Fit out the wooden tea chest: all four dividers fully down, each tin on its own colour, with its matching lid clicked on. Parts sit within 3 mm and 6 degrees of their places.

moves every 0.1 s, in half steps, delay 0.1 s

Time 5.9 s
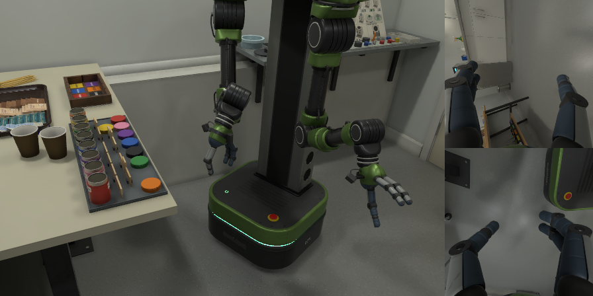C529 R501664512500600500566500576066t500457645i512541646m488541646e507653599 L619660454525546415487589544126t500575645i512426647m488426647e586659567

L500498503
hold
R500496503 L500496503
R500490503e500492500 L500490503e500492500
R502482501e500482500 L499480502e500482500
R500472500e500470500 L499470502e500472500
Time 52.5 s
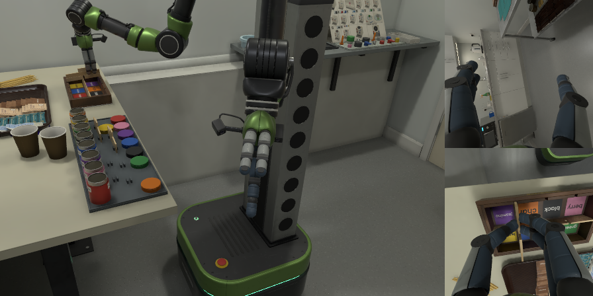C529 R369617608509599493543490410000t500492644i512506645m488506645e455582587 L515586373488546412506589545126t500575645i512426647m488426647e531586489

hold
R501500498500498500500
R503500497500496500500
hold
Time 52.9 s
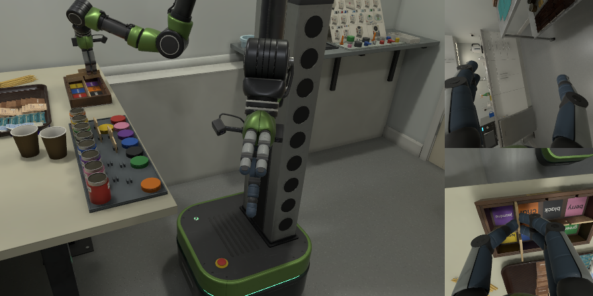C529 R369618608509599493543490411000t500492644i512506645m488506645e455582587 L515586373488546412506589545126t500575645i512426647m488426647e531586489

hold
R500502500
R499504502499502502500
R499504502
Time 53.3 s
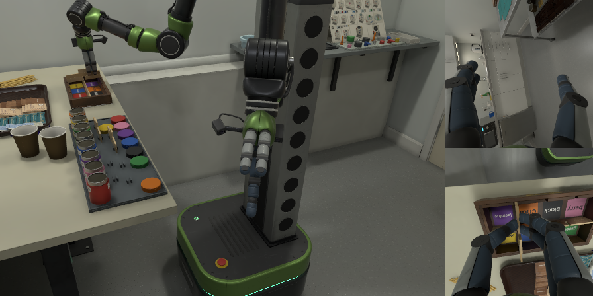C529 R369618608509599493544490411000t500492644i512506645m488506645e456582587 L515586373488546412506589545126t500575645i512426647m488426647e531586489

R499504502
R499504502499500502500
R500504500
R500502500499500504500
